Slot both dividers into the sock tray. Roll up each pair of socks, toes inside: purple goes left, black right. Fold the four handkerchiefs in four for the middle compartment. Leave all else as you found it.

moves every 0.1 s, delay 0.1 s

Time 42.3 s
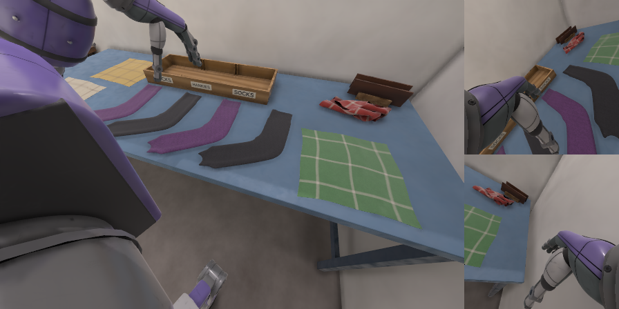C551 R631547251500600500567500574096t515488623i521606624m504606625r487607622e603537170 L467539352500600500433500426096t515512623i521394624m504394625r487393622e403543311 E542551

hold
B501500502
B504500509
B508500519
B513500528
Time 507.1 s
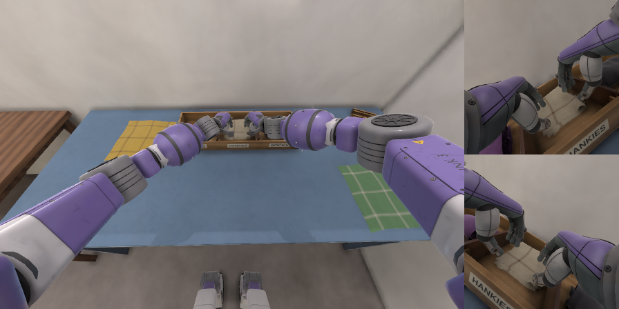C554 R519627384476593527482469593027t515526625i521568625m504568626r487568622e577552298 L496627382523593528484532406027t515474624i521432625m504432625r487432622e434576288 E500554

R506478488503500500500t500499500m500501500r500501500e523490493 L492479489502501499500
R506479487503501500500t500499500i500501500r500502500 L492479488503501499500i500499500m500499500
R506481488502501500500r500501500 L492481489503501500500t500501500
R506483489502500500500t500499500i500501500m500501500r500501500 L493484491502501500500m500499500
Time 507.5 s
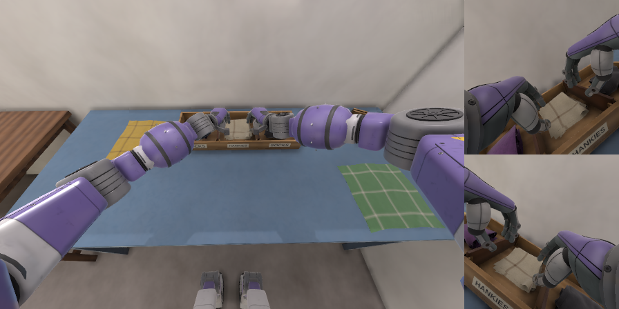C554 R521619379477592530483465592029t515525625i521569625m504569626r487570622e584549295 L493619378524592530484535408029t515475624i521431625m504431625r487430622e426576286 E500554

R505487492 L495487493e487495497
R503491494501500501500 L496491495501500500500e490496499
L498495498
R500499499
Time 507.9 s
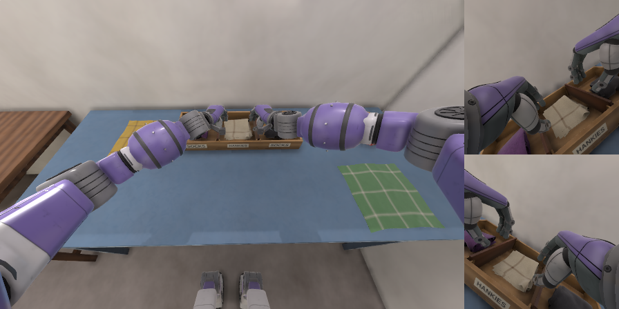C554 R523613375476591533483463591031t515524624i521570626m504570626r487570622e590546292 L491613375524591533483537409031t515476624i521431625m504430625r487430622e421574284 E500554

hold
hold
L500500500
B500501500
B500504500
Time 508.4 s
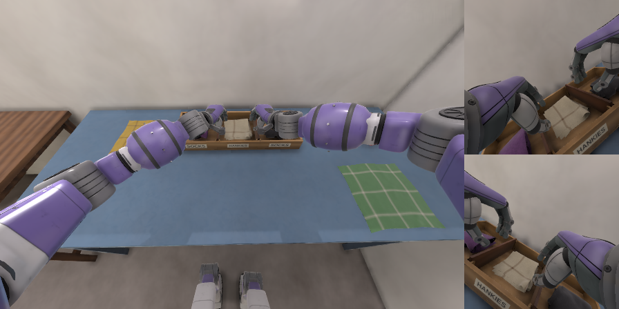C554 R523612375476591533484463591031t515524624i521570626m504570626r487570622e590546292 L491613375524591533483537409031t515476624i521431625m504430625r487430622e420574284 E500554

L499500500 B500507500
B500510500
B500513500
B500516500
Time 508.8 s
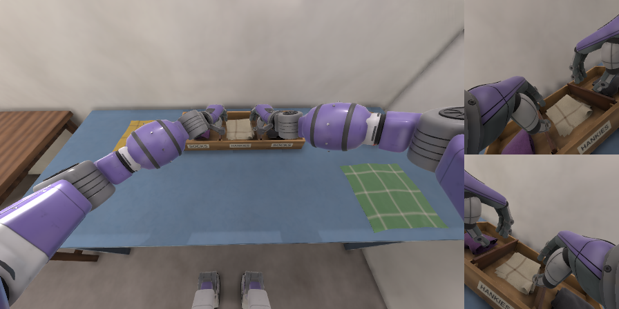C554 R523612375476591533484463591031t515524624i521570626m504570626r487570622e591546292 L490613375524591533483537409031t515476624i521431625m504430625r487430622e421574284 E500554

B500519500
B500521500
B500524500
B500526500
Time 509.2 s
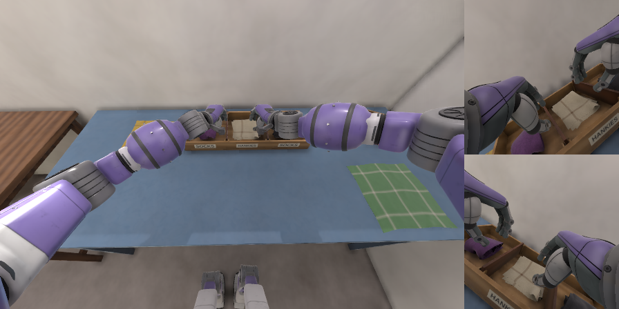C554 R523612375476591533484463591031t515524624i521570626m504570626r487570622e590546292 L490613375524591533483537409031t515476624i521431625m504430625r487430622e420574284 E500554

B500528501
B500530501
B500531500
B500533500
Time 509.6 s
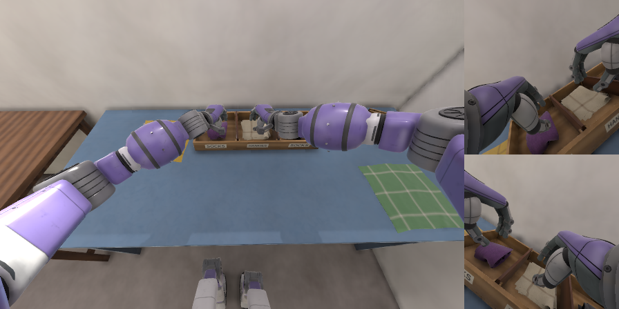C554 R523612375476591533484463591031t515524624i521570626m504570626r487570622e592546292 L491613375524591533483537409031t515476624i521431625m504430625r487430622e422574284 E500554

B500535500
B500537500
B500537500
B500538500
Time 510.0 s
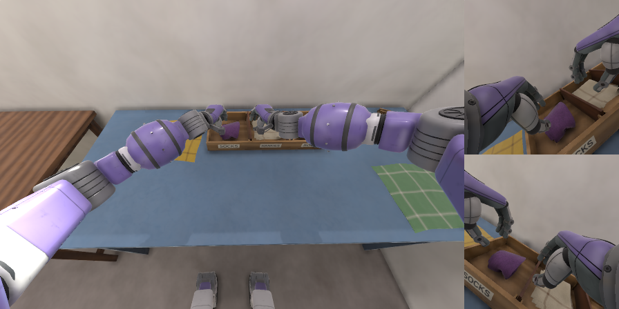C554 R523612375476591533484463591031t515524624i521570626m504570626r487570622e591546292 L491613375524591533483537409031t515476624i521431625m504430625r487430622e420574284 E500554

B500538501
B500539501
B500540500
B500540500
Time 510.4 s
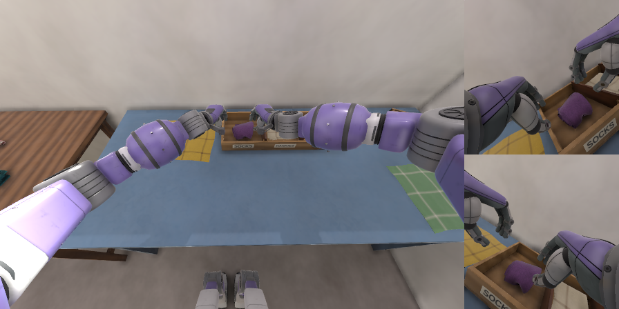C554 R523612375476591533484463591031t515524624i521570626m504570626r487570622e590546292 L491613375524591533483537409031t515476624i521431625m504430625r487430622e420574284 E500554

B500539500
B500538500
B500538500
B500537501
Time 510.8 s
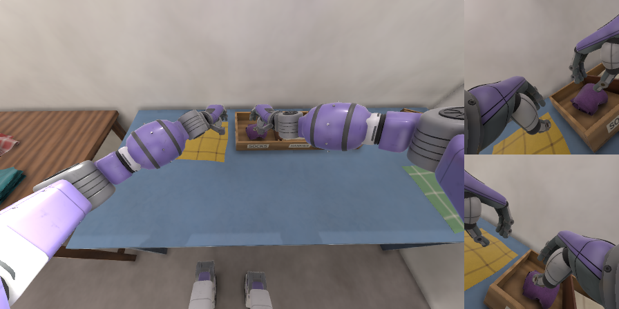C554 R523612375476591533484463591031t515524624i521570626m504570626r487570622e591546292 L491613375524591533483537409031t515476624i521431625m504430625r487430622e420574284 E500554

B500536501
B500534500
B500533500
B500531500
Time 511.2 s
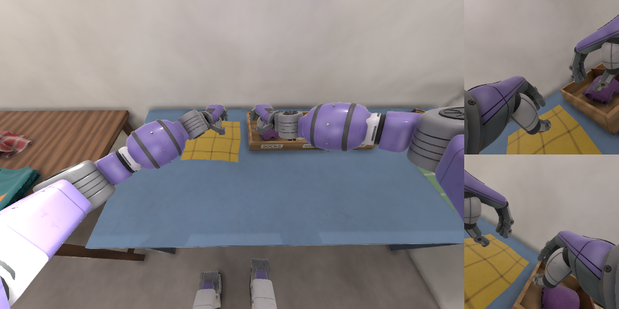C554 R523612375476591533484463591031t515524624i521570626m504570626r487570622e591546292 L491613375525591533483537409031t515476624i521431625m504430625r487430622e420574284 E500554

B500529500
B500527500
B500525500
B500523500
